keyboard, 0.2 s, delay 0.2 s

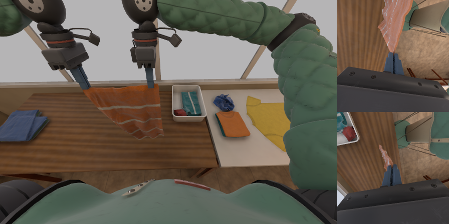R -61 254 320, 1 98 -21, 4 -21 -98, 3. L -291 256 315, 1 98 -20, 5 -20 -98, 3. Base. Head 0 52. Camera 795, 0 79 61, 100 0 0

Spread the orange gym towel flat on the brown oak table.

R> d1 s1 x2 L> s2 x2
